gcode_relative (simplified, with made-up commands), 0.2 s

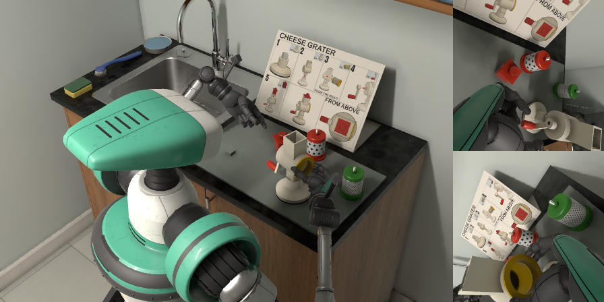R 488 56 138, -2 100 0, 92 1 -38, 67, tips 17 6 124, 24 88 126, 6 88 126, -10 43 56, -22 42 51. L 479 271 180, -9 -98 -19, -69 -8 71, 27, tips 15 -18 124, 15 -75 126, 6 -43 74, -10 -40 66, -22 -39 59. Base. Camera -317 -853 1201, 40 66 -63, 84 -54 -4

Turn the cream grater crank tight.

T1 G91 G1 X0.2 Y0.7 Z-0.1 A0.1 B-12.7 C0.0 S51.5
T2 G91 G1 X30.2 Y20.6 Z2.6 A5.0 B-9.4 C-3.4 S25.8
T2 M100 (thumb) -0.9 1.1 0.0
T2 M100 (index) -1.0 -3.4 0.0
